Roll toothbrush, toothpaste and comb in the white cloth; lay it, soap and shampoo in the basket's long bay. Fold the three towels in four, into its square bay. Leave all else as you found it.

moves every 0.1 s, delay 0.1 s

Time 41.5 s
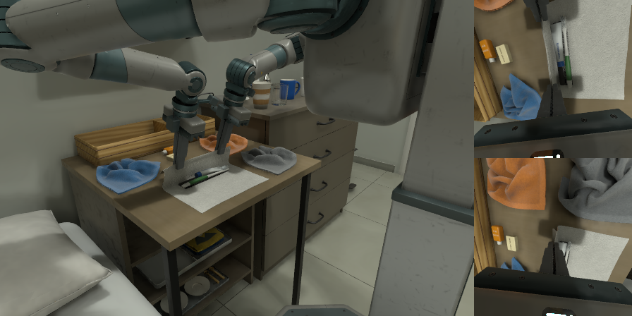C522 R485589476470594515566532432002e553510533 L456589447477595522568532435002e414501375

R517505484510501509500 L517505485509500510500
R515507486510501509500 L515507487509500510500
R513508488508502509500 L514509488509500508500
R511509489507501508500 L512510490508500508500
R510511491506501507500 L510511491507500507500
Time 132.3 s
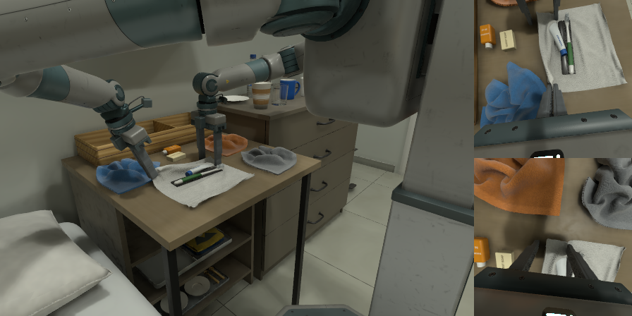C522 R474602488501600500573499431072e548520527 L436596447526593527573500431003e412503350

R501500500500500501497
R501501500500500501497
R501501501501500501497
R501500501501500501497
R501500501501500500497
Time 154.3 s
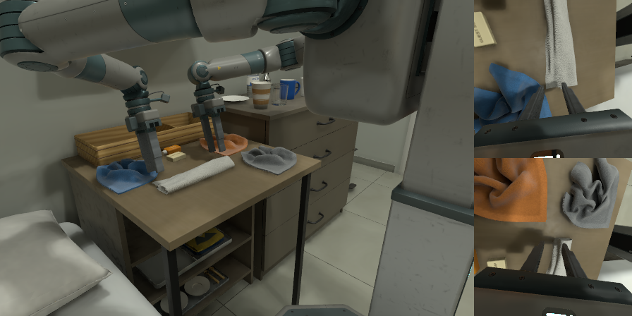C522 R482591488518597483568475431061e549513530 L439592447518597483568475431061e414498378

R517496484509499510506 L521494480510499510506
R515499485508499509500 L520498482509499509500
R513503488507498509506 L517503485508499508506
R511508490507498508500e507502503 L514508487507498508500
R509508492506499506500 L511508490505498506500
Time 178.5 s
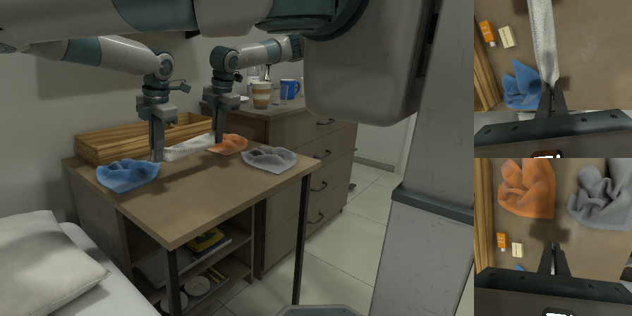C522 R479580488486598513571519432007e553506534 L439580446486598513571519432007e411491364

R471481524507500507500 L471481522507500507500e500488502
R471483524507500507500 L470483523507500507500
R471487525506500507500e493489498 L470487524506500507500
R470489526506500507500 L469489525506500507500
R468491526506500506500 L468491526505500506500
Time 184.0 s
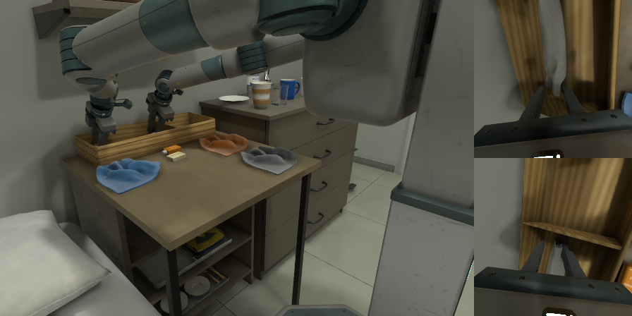C522 R409593546462585537562553442048e515513499 L370593504462585537561553442048e425507403

R518465484499500500500 L517466485
R523459480 L522459480
R525457478499500499500 L524456478
R520467483 L519467483
R512481490499500499503 L511481490499500499500
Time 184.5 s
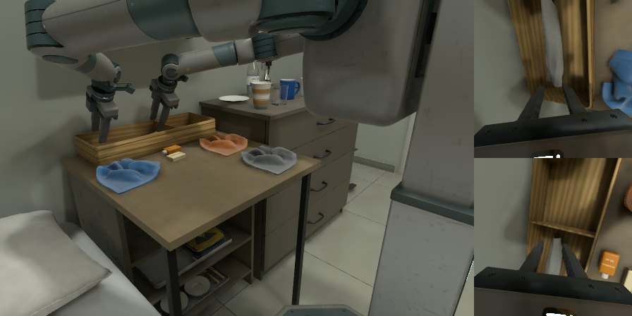C522 R416579540462585536562553442048e525506514 L376579497462585536562553441048e419497394

hold
hold
hold
hold
hold
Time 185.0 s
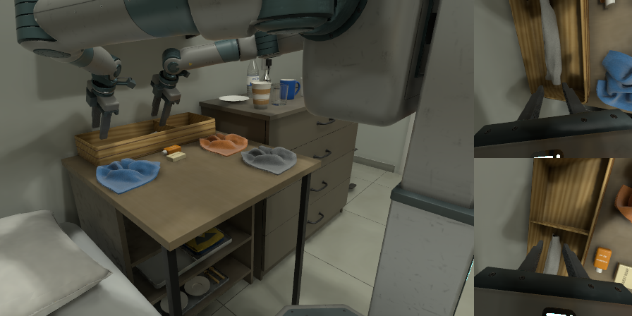C522 R418576538463586536562552441051e528503517 L378576496463586535562551441048e417495391

hold
hold
hold
R514495501502494497500 L508495495502494497504
R526491502504487494504 L514491491504487494507
R537487504505482492500 L519487487505482491500
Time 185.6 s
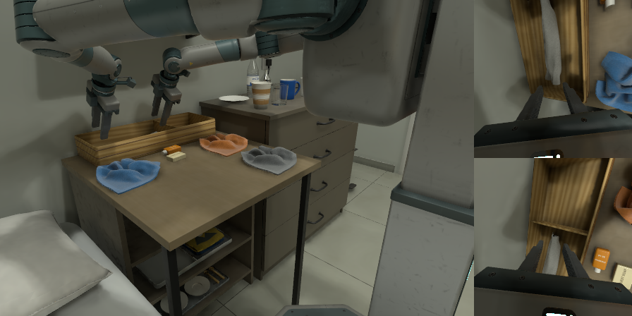C522 R420576538463586535565551443051e528503517 L379576495463586535565551443055e417494390

R539488504505481491505 L522487487505480490500
R539489504505480490500 L524489487505480490500e498496495
R537492504505480489500 L525492488505480490505e498497495
R536493503506480490500 L526495488505480490500e498498494
R535495503506480490508 L527497488505480490503
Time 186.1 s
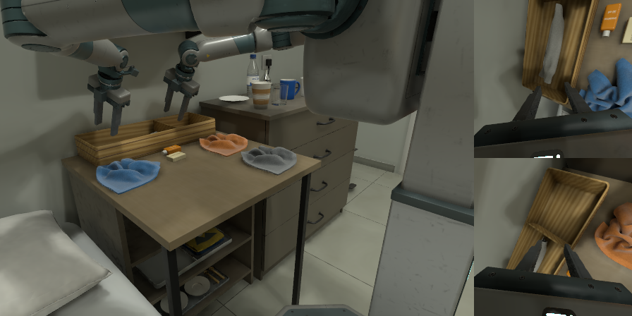C522 R436571540465588532585544471058e543496530 L389572489466589531586543471060e415492385

R536497503506480490500 L531498490505480490500
R536498503505479490506 L534499491505479490503
R537500503505479491500 L541502494504478490500
R537502503505479491506 L546504497504478490503
R536502503506479491500 L550506501504478491500
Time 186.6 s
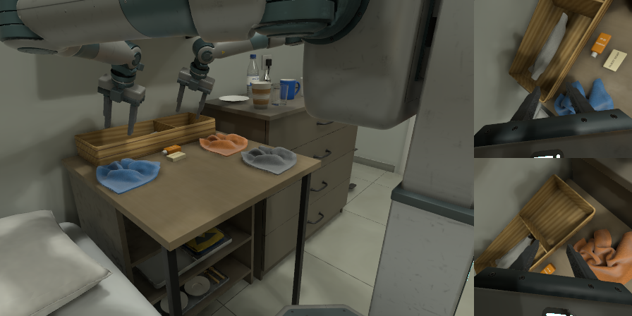C522 R449571541467590530594534499078e552493536 L401572486469591528595532499069e415493383

R535503503506478491506 L552506503504478491503
R533503502506478491500 L552507505504478491500e509511522
R530503501505478491506 L551509506504478491504e510511523
R525503500505478491500 L546510508505478491500
R520503500505479491500 L541511509505478491500
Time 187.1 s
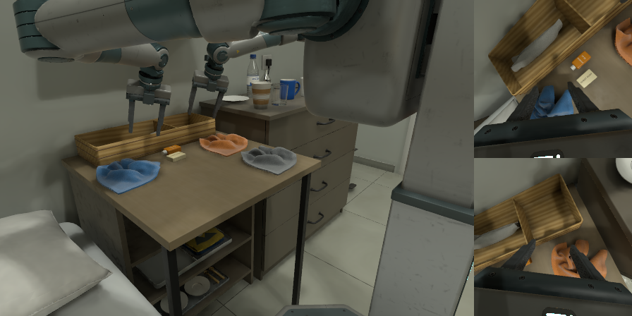C522 R464573543470591528592520534090e565488541 L424575489473593525592518533076e418498391

R514503499505481492500 L535512509504479492500
R510503499505483493500 L531513509504481493500
R508504498504484494500 L529516510503483494500
R507504498504484495500 L527518510503484495500
R506504498504485495500 L525521510503484495500
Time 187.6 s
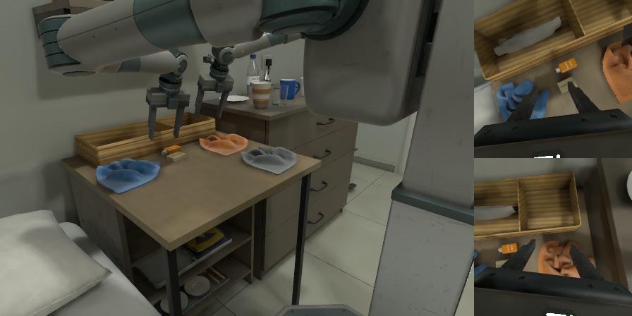C522 R468574543472592526582509556090e566487542 L436581493476594523582508556076e422504398

R505504498504485495503 L521522509503483495500
R504505498504485495500 L517524507504483495500
R503505499504485495500 L512524506504484495500
L507525504503489497500e509518506
R500501499 L502524504e508514506
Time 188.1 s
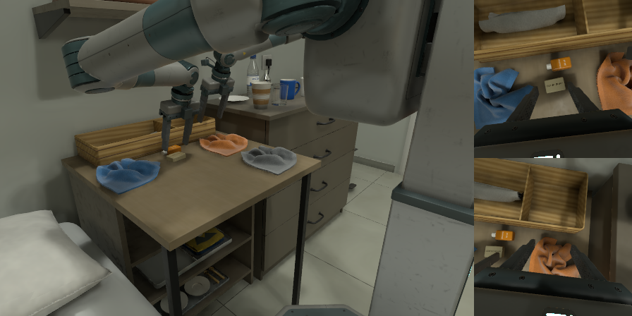C522 R470577542473593526569500573093e567486542 L443591496477595521567499574076e427513403

R500500499501498500500 L498525505
L496524505
R501499499 L496517504
L498509501
hold
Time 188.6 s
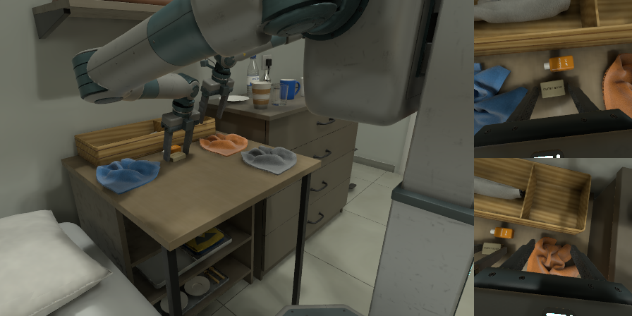C522 R470577542473593526566499575093e567486542 L442601499477595521565498576076e430519405

hold
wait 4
R500499498 L500498499
L499498499
hold
R500499498
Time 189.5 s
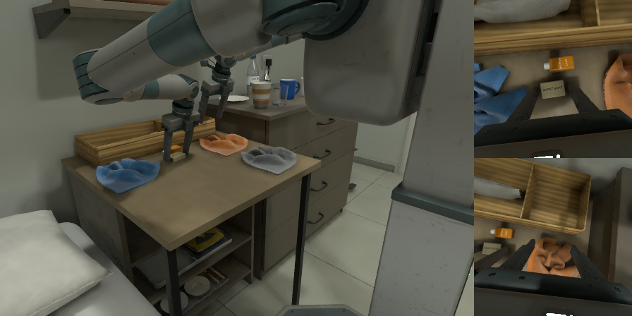C522 R470577542472593526566499575093e567486542 L442601499477595521565498576076e430519405

hold
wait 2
L501499498500500499497
hold
L501499499500500500497
hold
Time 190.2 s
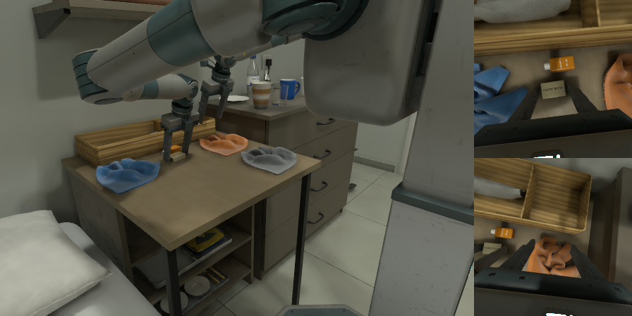C522 R469577542472593526566499575093e567486542 L442601498478595521565498576070e430519405

L500499499500500500497
L500499499
L500499499500500500497
hold
L500499499500500500497
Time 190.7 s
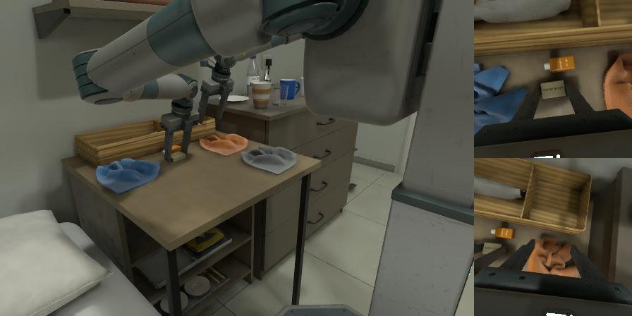C522 R469577542472593526566499575093e567486542 L442601498478595521565498576064e430519405

hold
L500499499500500500497
hold
L501499499500500500497
hold
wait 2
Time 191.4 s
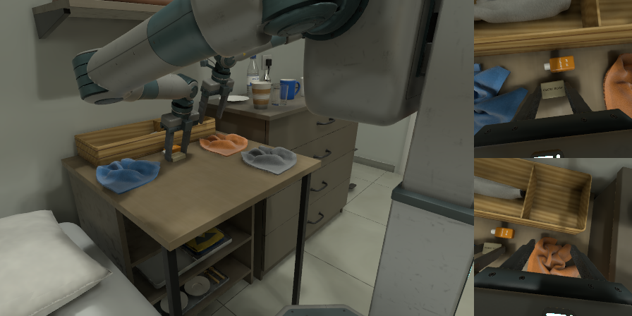C522 R469577542472593526566499575093e567486542 L442601498478595521565498576059e430519405

R500498498 L499486497
L498474496
R499498496 L495464493
R498499494 L493463491e489479493
R495500489 L486465488e487478489
R491501484 L476465487500501501500
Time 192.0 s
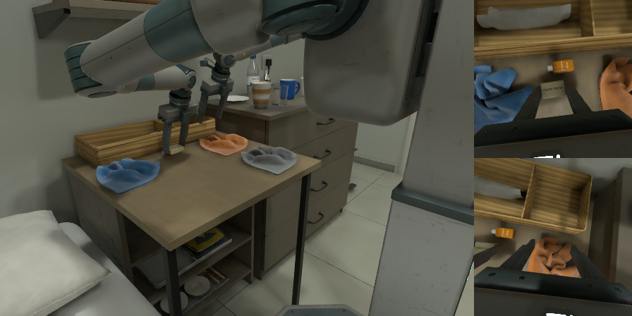C522 R469577541472593526566499575093e566486542 L441590496478595521565498576059e426513402

R486502477 L463466485
R481503471 L452467485500502501500
R476504468e467504486 L446472486499502500500
R473505466 L443479488499502500500
R471507466 L443488492499502500500
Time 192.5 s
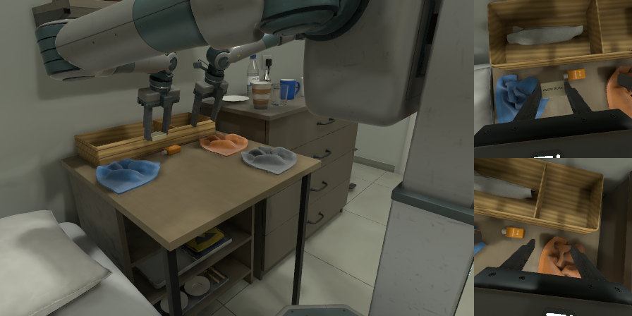C522 R463578532473593526566499575093e558487539 L426578492477595522566499575059e421506395

R470510465 L444494495
R468511465 L443497499500501501500
R467513465 L445498502500501501500
R469515468 L450498505
R472516473 L458500508500502501500
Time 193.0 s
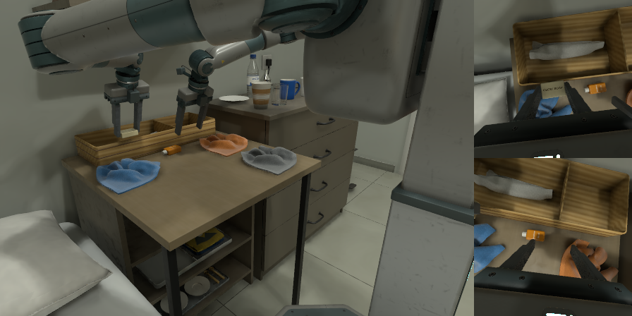C522 R450583518473593526566499575093e543491530 L402575490478595521568499574059e419503391

R476517480 L468508511
R479519487 L476519512e511509523
R482520495 L483530511e513515523
R485519500 L488536510e514519522
R490518502 L492535507e514520519
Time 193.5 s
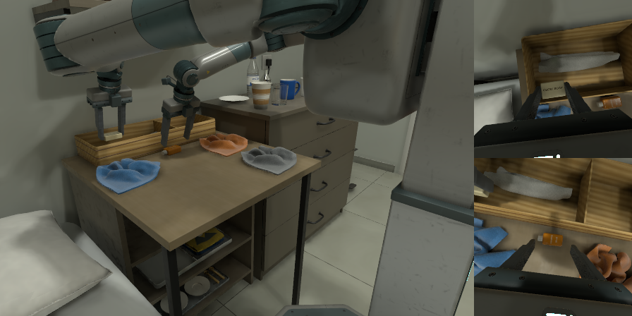C522 R439590510473593526566499575093e532498522 L388581494479595521569500572059e422505397

R493515503 L496532505e513519516
R496514503 L498527503
R497513504 L499524502
R498511504 L499521501
R498509503 L500517501
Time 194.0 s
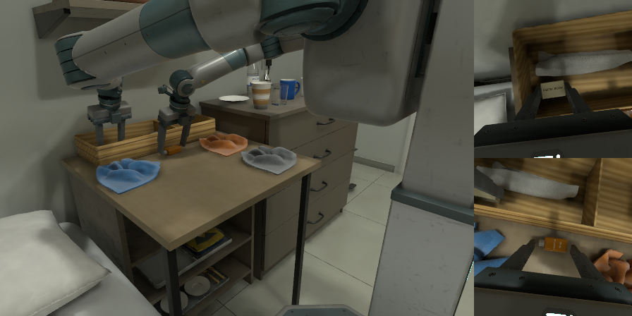C522 R435598512473593526566499575093e529504518 L385595497478595521569500572059e426513403

R499506501 L501511500
hold
hold
hold
hold
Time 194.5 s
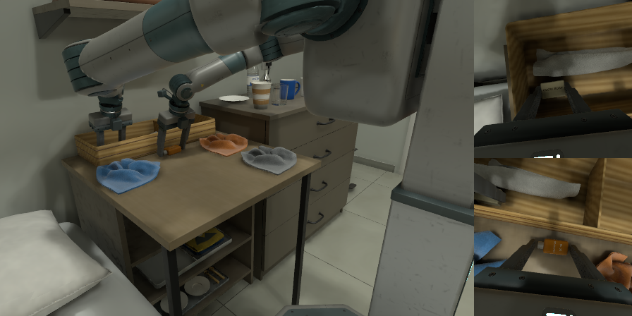C522 R435601512473593526566499575093e529505518 L385599497478595521569500572059e427515404

hold
R502499500
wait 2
R502499500500500500497 L502499499500500500517
R501499500500500500496
hold
R501499500500500500497
hold
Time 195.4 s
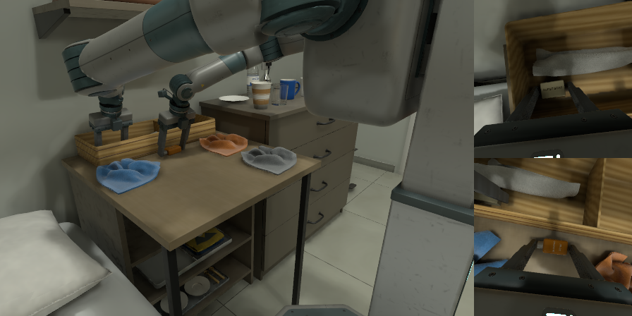C522 R435601513473593526566499575089e529505518 L385599497478595521569500572076e427515404

R502499499500500500497
hold
R501498500500500500497
R501498500
R501498500500500500497
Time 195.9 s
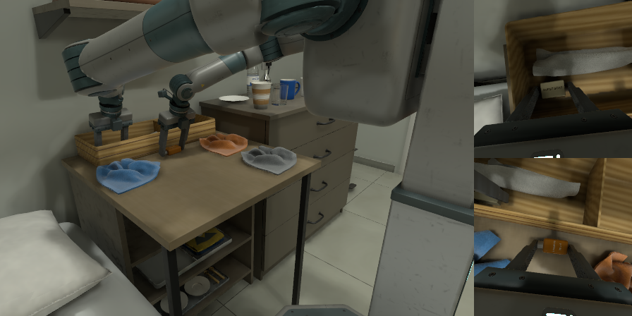C522 R435601513473593526566499575080e529505518 L385599497478595521569500572076e427515404

hold
R501499500500500500497
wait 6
L502498500
hold
hold
hold
R503489497 L504485497
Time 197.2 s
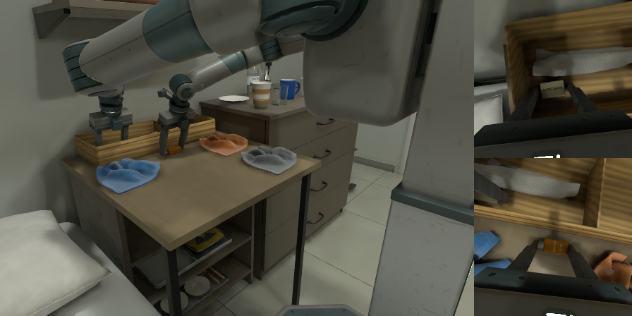C522 R435600513473593526566499575076e529505518 L385599497478595521569500572076e427515404

R505479496 L505473495
R505468496 L507461492
R505464498 L509459488500501500497e486478485
R501459501 L510456484499505501496
R499456503 L510456480497511502497
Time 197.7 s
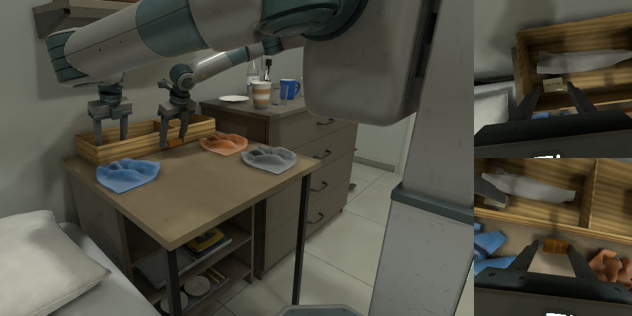C522 R436589512473593526566499575076e531498521 L387586494478595522570500571072e422507397

R495457506 L510459474495515502500
R493462508 L510466469494517502497
R488474512500501500500 L511478466494519502500
R484484515500502500500 L512490465494522502497
R479493517499502501500 L512498464493523502500
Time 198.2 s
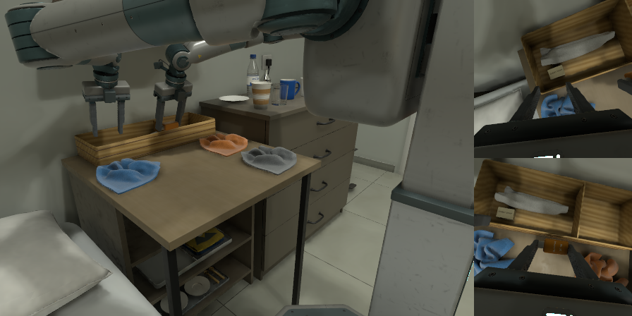C522 R433576515473593526567499575076e530490521 L391574483479596520583507555064e417500386

R476496519499502501500 L513501462493524502497
R476497520 L514502461493524502500e493496471
R478498518500502501500 L516503461493524502497e494496470
R481502515 L517504462493524502500e495496472
R485508512 L518505462493524502497e496498473
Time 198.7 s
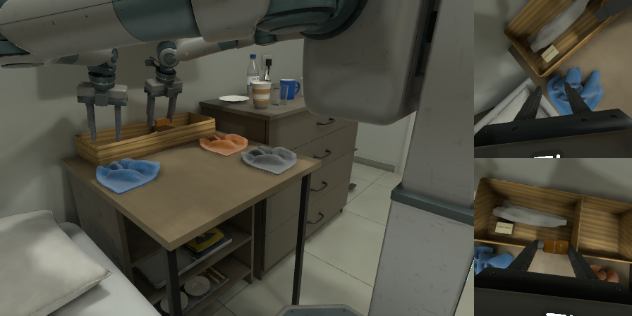C522 R422575523473593525569500573076e523492514 L397575466482597518597514519058e412498370

R488516511 L520506462493524501500e496497473
R490522510 L522508462493524501497
R492526508 L525511461494524500500
R494526506 L525512461494524500497
R496524505 L526515461494524500500
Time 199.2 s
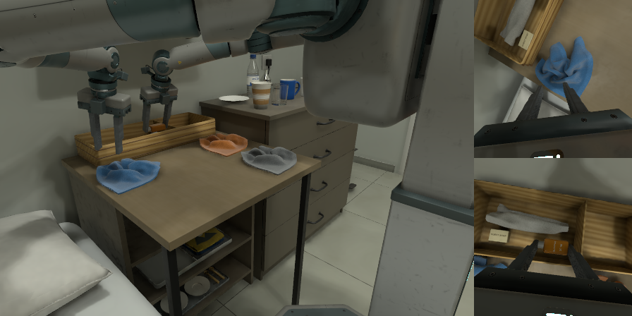C522 R417583527473593525569500572076e519498509 L404578452486598515598516486049e411497359

R497522503 L525517464494525501497
R499520503 L524519468494525501500
R499518503 L521520473494524500497
R500517502 L517521480494522499500
R500516502 L514523485494520499497
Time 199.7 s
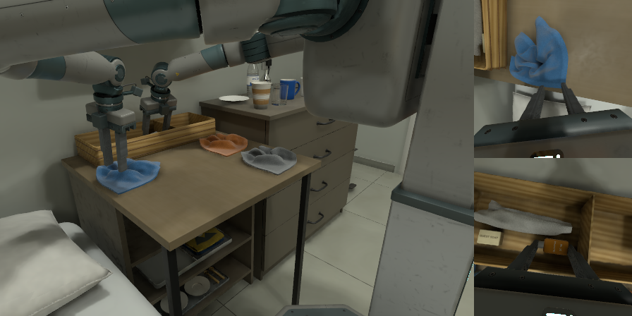C522 R416593529473593526569500572076e516507502 L414587437490599510585514449043e411500348

R501516501 L511525489495519498500e501507505
R501515500 L509525492495517498497
R502509500 L506518495497512499500
L504509497498506500497
hold
